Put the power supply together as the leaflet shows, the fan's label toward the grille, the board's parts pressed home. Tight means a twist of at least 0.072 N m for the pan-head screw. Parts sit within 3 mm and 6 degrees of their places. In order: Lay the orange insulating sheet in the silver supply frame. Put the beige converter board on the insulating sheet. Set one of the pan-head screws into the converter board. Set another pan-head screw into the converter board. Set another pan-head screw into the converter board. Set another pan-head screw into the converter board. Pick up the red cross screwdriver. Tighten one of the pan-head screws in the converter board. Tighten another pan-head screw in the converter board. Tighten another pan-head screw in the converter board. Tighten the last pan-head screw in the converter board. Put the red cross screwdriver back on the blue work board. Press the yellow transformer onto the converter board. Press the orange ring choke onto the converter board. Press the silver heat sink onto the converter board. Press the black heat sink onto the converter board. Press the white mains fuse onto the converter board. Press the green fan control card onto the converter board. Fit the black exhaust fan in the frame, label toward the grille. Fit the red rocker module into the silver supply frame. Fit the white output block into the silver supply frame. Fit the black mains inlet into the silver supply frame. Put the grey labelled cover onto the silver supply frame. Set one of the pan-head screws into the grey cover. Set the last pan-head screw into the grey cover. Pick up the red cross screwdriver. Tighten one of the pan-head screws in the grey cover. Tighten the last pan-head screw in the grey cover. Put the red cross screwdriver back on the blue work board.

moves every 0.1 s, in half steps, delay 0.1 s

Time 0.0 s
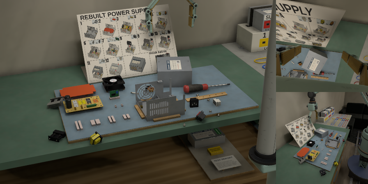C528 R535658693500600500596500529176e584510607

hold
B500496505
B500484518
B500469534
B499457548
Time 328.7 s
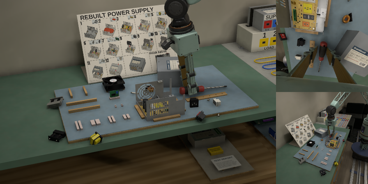C528 R549693625514599504472500596044e628538593

R497432499
R500416500
R500410500
R500414500
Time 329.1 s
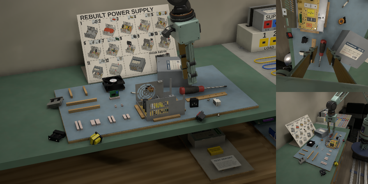C528 R549677625513599504472500596044e634530591

R500436500
R502460499
R500484500
hold
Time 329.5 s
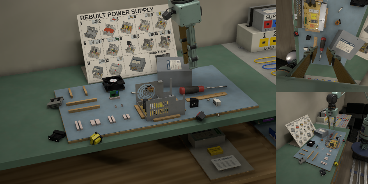C528 R549665625513599504472500596044e637526590

R498502501500500500500
hold
hold
hold
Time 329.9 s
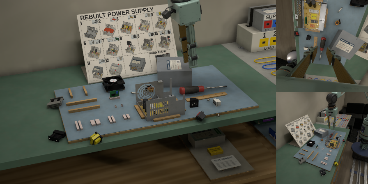C528 R549665625513599504472500596044e637526590

B503505503
B507513507
B511524513
B515533518
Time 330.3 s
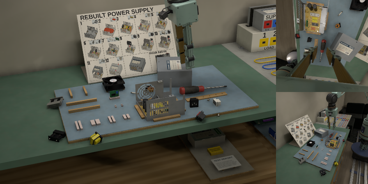C528 R542665619513599504470500595044e631526586

B521540522
B525546525
B528552528
B531555531
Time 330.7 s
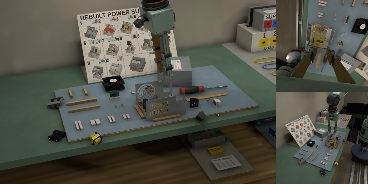C528 R516665597513599505463500593044e607526570

B534556532
B536556532
B536554532
B536551531
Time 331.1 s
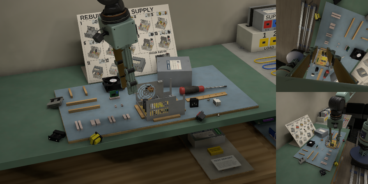C528 R483665567512599507454500589044e577526550

B535547529
B532541525
B528534522
B522526517
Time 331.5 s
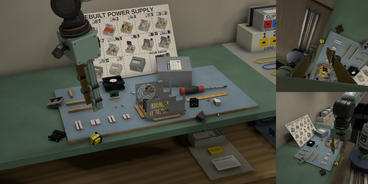C528 R459665543512599508447500585044e553526533

B516519512
B510511507
hold
hold
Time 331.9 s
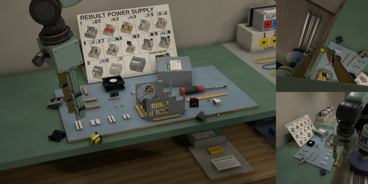C528 R451665536512599508445500584044e546526528

hold
hold
hold
R503508501505500497500
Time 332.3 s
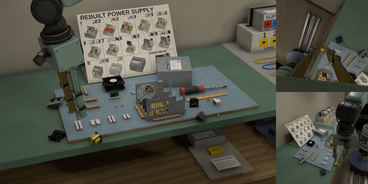C528 R452665536512599508445500584044e546526528

R504518500515498494500
R508536498527496487500
R515546498538494483500
R514554501548492480500
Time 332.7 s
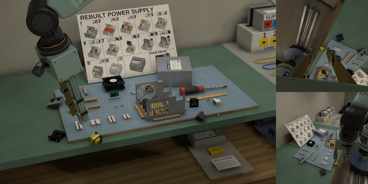C528 R454672536519595525443490581044e540533520

R514552501554492478500
R513554499556492477500
R513554499556492477500
R514552501553492479500
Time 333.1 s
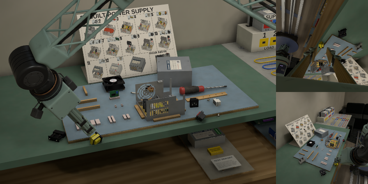C528 R457683536530575558436471571044e528553503

R513550499549492481500
R511538499538492485500
R506524499524494493500
R505510502512498498500
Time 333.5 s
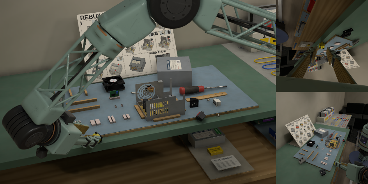C528 R459691536534554577429460559044e520571492

hold
hold
hold
hold
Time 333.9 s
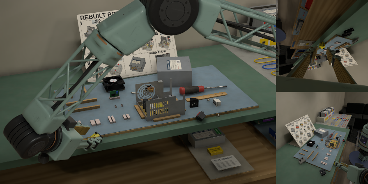C528 R459691536534552578429460558044e520573492

hold
hold
R503500501
hold
R501500502
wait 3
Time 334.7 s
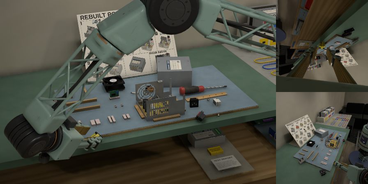C528 R459691536534553578429460558044e520572492

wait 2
R494504494504500495500
R493508492507502492500
R502520512507502492500
R516526537
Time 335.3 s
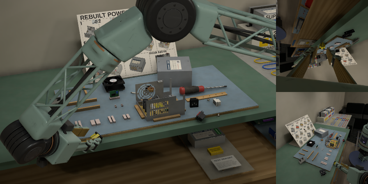C528 R459693537537548579428461557044e517578491

R516524537
R510512522
R502504508
hold
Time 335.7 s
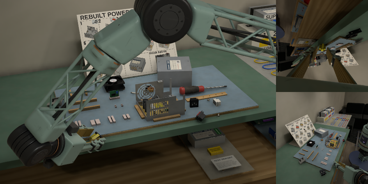C528 R461697542537548580428461557044e517579494

R500500500500500500479
hold
hold
hold
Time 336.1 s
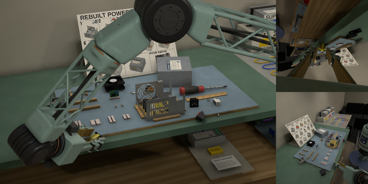C528 R461697542537548580428461557029e517579494

hold
hold
R500500500500500500492
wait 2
R500496500
R500488500498500501500
R508466507491500505500
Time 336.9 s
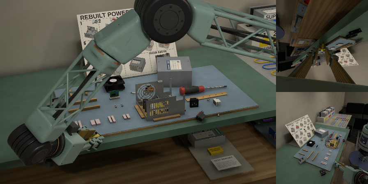C528 R461696542537548580428461557029e517578494

R517446513485502511500
R529442523477506516500
R536450530471508519500
R539454536471508519500
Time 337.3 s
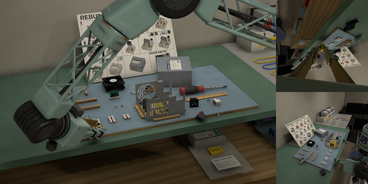C528 R466686546533559573432461562029e527554502

R543458535471506519500
R549462541470506520500
R552464547470508520500
R554466547469508522500
